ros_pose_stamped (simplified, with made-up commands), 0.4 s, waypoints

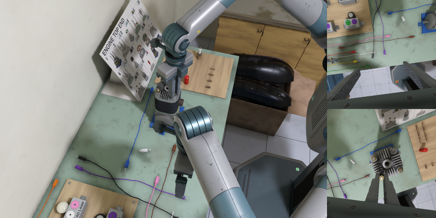R 627 57 1046, 0 0 -100, -48 -88 0, 12. L 505 376 1101, 0 0 -100, 1 -100 0, 128. Base. Camera 466 737 1924, 16 -55 -82, -96 -29 0
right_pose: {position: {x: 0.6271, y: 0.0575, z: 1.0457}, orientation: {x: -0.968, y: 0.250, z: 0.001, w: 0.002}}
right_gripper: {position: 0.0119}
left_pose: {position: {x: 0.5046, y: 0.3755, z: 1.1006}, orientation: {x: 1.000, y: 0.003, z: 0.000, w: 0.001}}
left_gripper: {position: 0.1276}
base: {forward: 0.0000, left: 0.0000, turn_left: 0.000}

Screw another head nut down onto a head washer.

right_pose: {position: {x: 0.6270, y: 0.0583, z: 1.0447}, orientation: {x: -0.683, y: 0.731, z: 0.001, w: 0.002}}
right_gripper: {position: 0.0000}
left_pose: {position: {x: 0.5050, y: 0.3758, z: 1.1003}, orientation: {x: 1.000, y: 0.003, z: 0.001, w: 0.001}}
